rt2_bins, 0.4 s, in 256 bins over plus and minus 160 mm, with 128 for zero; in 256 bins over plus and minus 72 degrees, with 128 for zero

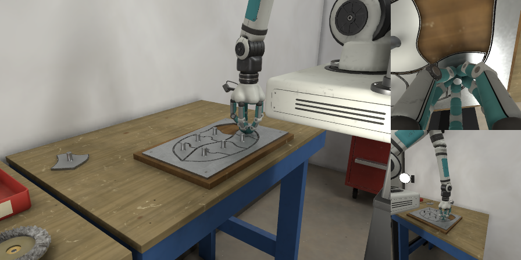R 402 -85 41, -1 0 -100, -89 -46 1, 9, tips 0 -11 147, 13 -4 146, 8 12 147, -7 10 147, -9 -3 147. Base. Camera -162 757 380, 65 -69 -32, -73 -68 -1

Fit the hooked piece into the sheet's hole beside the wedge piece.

0 129 128 129 128 128 128 238 128 120 132 138 125 134 136 138 134 121 139 135 117 123 134 128 128 128
